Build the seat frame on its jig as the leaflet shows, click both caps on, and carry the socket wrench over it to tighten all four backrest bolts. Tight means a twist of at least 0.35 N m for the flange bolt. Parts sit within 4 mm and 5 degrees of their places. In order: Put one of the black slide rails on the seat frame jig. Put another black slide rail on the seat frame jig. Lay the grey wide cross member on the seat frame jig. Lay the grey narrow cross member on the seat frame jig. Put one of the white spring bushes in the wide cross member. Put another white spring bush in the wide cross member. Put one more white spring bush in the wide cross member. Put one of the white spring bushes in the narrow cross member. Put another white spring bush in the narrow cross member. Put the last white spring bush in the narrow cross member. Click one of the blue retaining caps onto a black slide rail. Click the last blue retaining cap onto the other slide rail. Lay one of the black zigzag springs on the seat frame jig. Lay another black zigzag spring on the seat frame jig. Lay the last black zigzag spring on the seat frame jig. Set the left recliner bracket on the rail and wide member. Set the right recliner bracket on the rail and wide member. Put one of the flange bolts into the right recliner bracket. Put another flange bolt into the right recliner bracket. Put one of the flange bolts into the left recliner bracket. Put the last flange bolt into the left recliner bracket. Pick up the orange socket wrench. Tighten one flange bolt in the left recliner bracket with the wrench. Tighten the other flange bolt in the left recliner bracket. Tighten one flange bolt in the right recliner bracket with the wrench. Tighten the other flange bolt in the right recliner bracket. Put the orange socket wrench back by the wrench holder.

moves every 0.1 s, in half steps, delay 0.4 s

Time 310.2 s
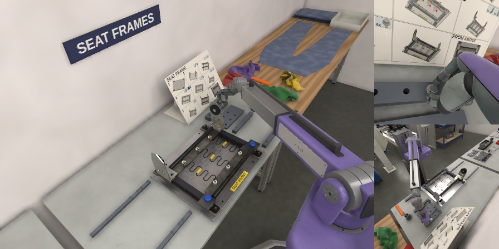C542 R539742553480597486464506593003t515532622i516565623m506534583r491530575l483531566e569688512

Rt500506497i500496499m501498496r500499496l501499496
Rt500507498r500499496l502499496
Rm500498496r500499496l502499496
Rt501505499m500498496r500499496l502500496
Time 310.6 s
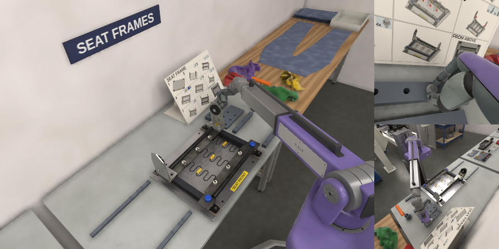C542 R539742553480597486464506593001t515534622i516564622m506536586r491531578l482532570e569688512

Rm500498496r500499496l501500496
Rm500499496r500499496
Rm500499496r500499496l500500497
R501498497
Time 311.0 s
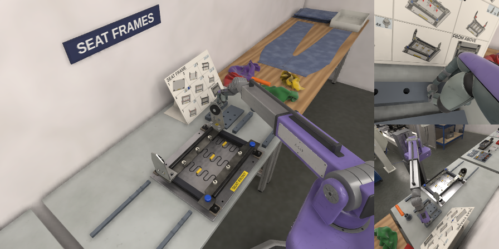C542 R539742553480597486464506593000t515536621i516564622m507534583r491531575l483531566e569688512

R501490497m500499496r500499496l500500498
R502480499t500503499i500497500m500500497r500500496
R502468499t500501500i500499500m500501498r500500497l500500501
R502466499m500501501r500501499l500501503
R499476498i501497500m500501503r500501501
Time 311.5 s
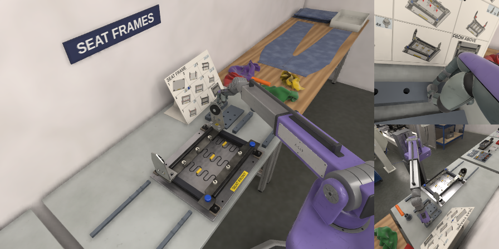C542 R539742553480597486464506593000t515536621i516564622m507533577r492529570l483531561e569688512

R499488498t500502499l501501503
Rl501500503
Rt500504499i500496499m500500501
Rt500505499
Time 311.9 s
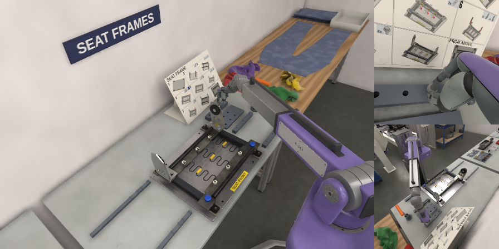C542 R539737553480597486464506593000t515536621i515564622m507533575r492529568l483531560e569684512

R491492491500498500500m500500501r500500499
R470480475498496501500
R446466456498492501500
R426456440496488502500
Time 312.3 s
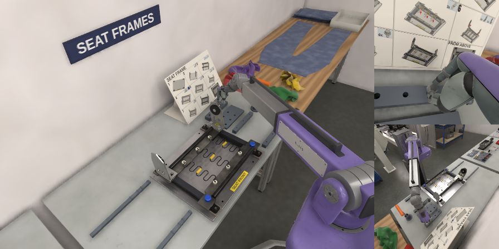C542 R539736553480597486464506593000t515535621i516564622m507533577r492530570l483531562e569683512

R414452426496486502500
R409450417498486501500
R408454407498486501500
R412458398499484503500i501495499m500500499
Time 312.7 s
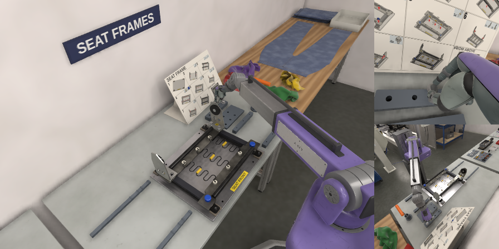C542 R533732549480597484461507592000t515536622i516564622m507533578r492530570l483531563e565680508

R418464392501484502500t501506498i501494499m500500498r500500497l501500500
R426470386504486503500i501493499m500500497l501500499
R429478379504486503500t501507498m500499497r500499496l501500498
R434482376504486503500m500499497r500499496
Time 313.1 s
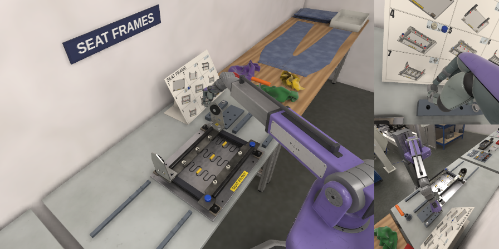C542 R515723532482596481452508588000t515536622i516564622m507533578r492530570l483531563e551671496

R437490377504486503500r500500496l500500499
R441496375504486503500m500500498
R444502373501486502500
R447506374501486502500
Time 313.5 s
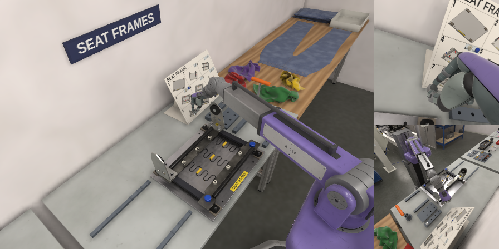C542 R500718512482597482445506583000t515536622i516564622m507533576r492530569l483531561e539667476

R448510371499486503500
R449514370499488503500
R452518371498488501500
R452520371498486501500
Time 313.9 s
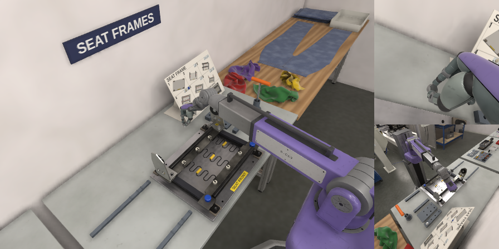C542 R487716487483597483437502578000t515536622i516563622m507533573r492530566l483531559e531667454

R453518377498486501500
R457518384497488499500
R463516399497490499500
R469512423498492501500
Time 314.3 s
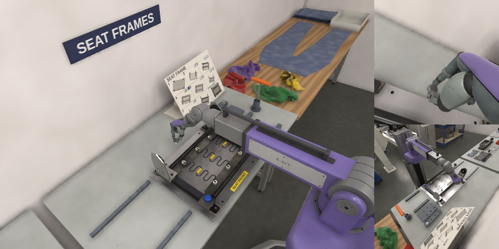C542 R475720458484597482429502571000t515536622i516563622m507533573r492530566l483531559e524669433

R481506453
R493502479498498501500
Rt501506498i500497499m500500501r499500499
Rt501505499i500498500m500500502r499500501l501500502
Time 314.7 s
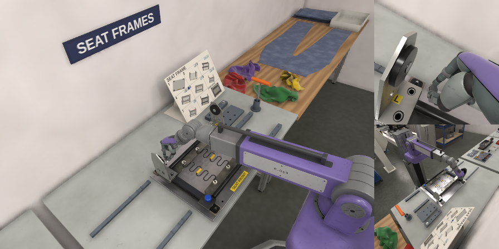C542 R467723436486597480424502565000t515536622i516563622m507533573r492530566l483531559e518672415

Rm500500504r499500502l501500503
hold
Ri500496499m500501503r500500501l501501503
hold
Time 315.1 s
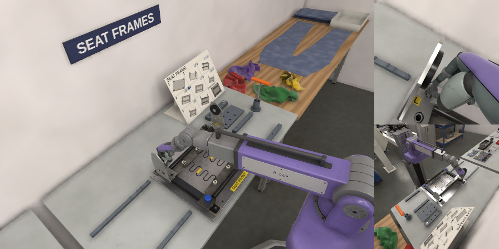C542 R463725428486597479422502563000t515536622i516563622m507533573r492530566l483531559e516673411

R504498503
hold
hold
hold
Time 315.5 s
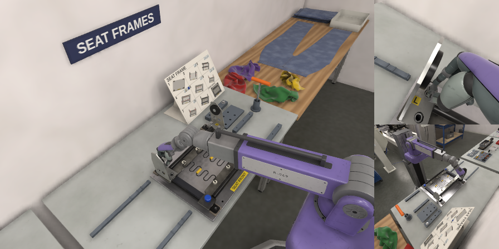C542 R463725428486597479422502563000t515537622i515564622m507533577r492530569l483531562e516673411

R502498499499500503500
R503498496
R504498498499500503500
R502498499
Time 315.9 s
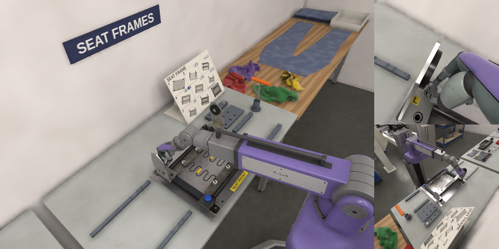C542 R464725428486597479422502563000t515537622i515564622m507534578r492530570l483531562e516673411

hold
hold
hold
R503500501
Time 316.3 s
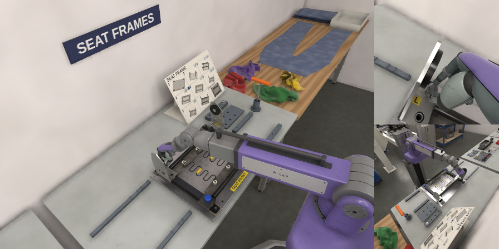C542 R464725427485597479422502563000t515537622i515564622m507534578r492530570l483531562e517674411

R503504501
R503506501
R503508501
R503508501
R502508499
R502508499
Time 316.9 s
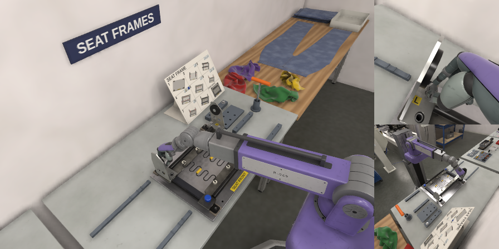C542 R464725427485596479422502563000t515537622i515564622m507534578r492530570l483531562e517674411

R503508501
R503508501
R503508501
R502506499
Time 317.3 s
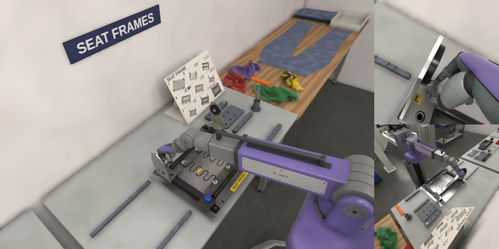C542 R464728427485596479422502563000t515537622i515564622m507534578r492530570l483531562e517676411

hold
hold
hold
Rt500502499i500498500r499500500l500500501
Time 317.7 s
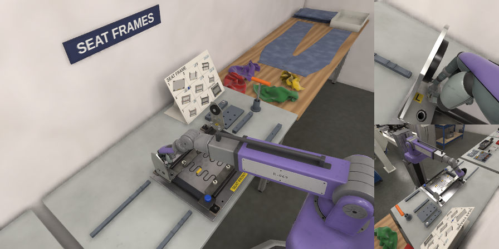C542 R464729427485596479422502563000t515537622i515564622m507534578r492530570l483531562e517678411

R503496501t500499500i500499500r500500499l500500499
Ri500501500r500500499l501500500
R503494501t500499500r501500500l501500500
R502488499t500499500i500501500
R502484499t500498500i500501500
R503486501t500497500i500503500
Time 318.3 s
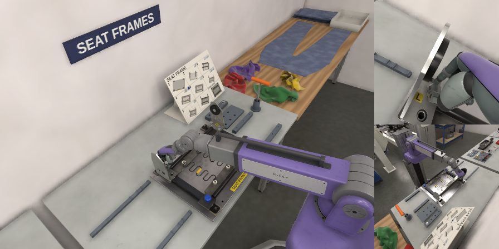C542 R464730427485596479422502563000t515536622i515565623m507534578r492530570l482531562e517678411

Rt500493500i500504500m500501503r499500503l500500502
Rt500492500i500504500r499500504
Rt500494500r499500505l500500502
Ri500501500m499501503r499501503l500500502
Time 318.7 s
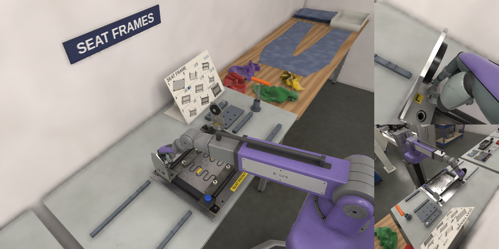C542 R464728427485596479422502563000t515535622i515566623m507534578r493530570l483531562e517677411

R503496514500502500500t500501500m499502506r499502504l500502507
R510492540500506500500t500501500i500499500
R521486571501510497500m500501504r500501502
R531484597502514495500
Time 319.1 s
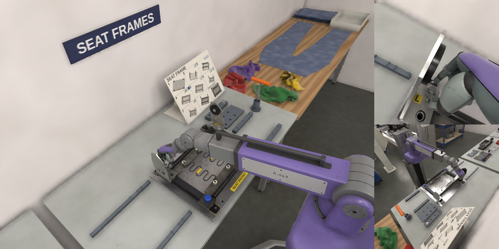C542 R464728427485596479422502563010t515528622i515570623m507535581r492530574l483531564e517676411

R537484614503520494500l500500501
R542484623503522494500i500499500
R545482628504524491500
R547484632502526492500
